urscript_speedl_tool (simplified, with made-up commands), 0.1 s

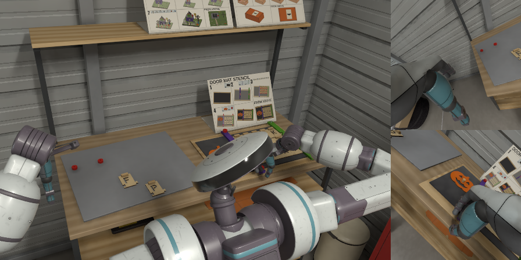R 364 965 1225, 6 100 -6, -63 8 77, 29, tips 21 32 153, 30 83 154, 7 79 153. L -431 718 794, -1 100 0, 66 0 -75, 119, tips 21 14 152, 30 -130 154, 6 -130 154. Base. Camera 1021, 3 53 85, 100 -6 0

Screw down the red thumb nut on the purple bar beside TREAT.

right: speedl(in_tool([-0.028, 0.060, -0.005, 0.00, 0.00, 0.00]), a=5)
right: rq_move(184)
right: set_thumb([0.000, 0.000, 0.000])
right: set_index([0.000, 0.000, 0.000])
right: set_middle([-0.005, 0.011, 0.005])
left: speedl(in_tool([0.000, 0.000, 0.000, 0.00, 0.00, 0.00]), a=5)
left: rq_move(0)
left: set_thumb([0.000, 0.000, 0.000])
left: set_index([0.000, 0.000, 0.000])
left: set_middle([0.000, 0.000, 0.000])
set_base([0.000, 0.000, 0.00])
